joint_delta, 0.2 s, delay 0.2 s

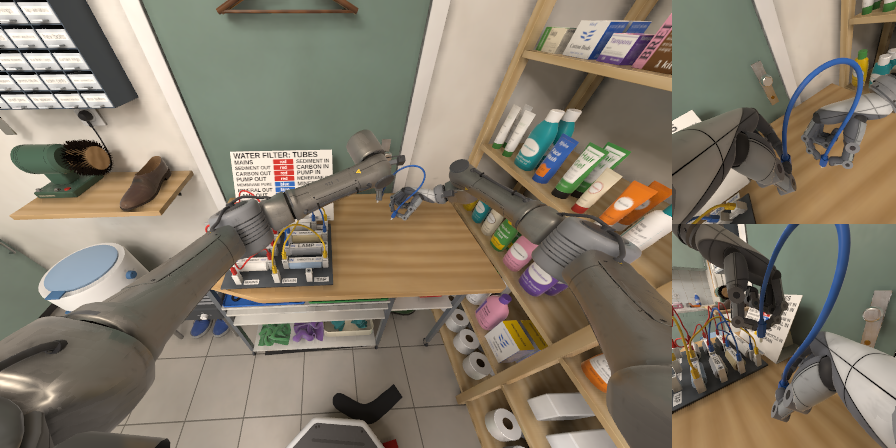R joints 62 42 -55 54 129 -56 -29, 765 -171 1004, -27 58 -77, 77 61 19, 4, tips 17 36 122, 18 66 124, 7 47 80, -10 43 71. L joints 70 13 -54 73 41 -75 66, 766 -107 1080, -9 -23 -97, -99 8 7, 1, tips 18 -39 122, 19 -63 123, 7 -49 68, -11 -47 60. Torso joints 830. Base. Head 3 43. Camera 141 3 1534, 72 5 -69, 6 -100 0

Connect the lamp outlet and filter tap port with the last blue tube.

R500500500500500500500496t501514495i502486494m500500498r500500498 L500500500500500500500499t504473486i506524486m500501500r500500500 B500500500
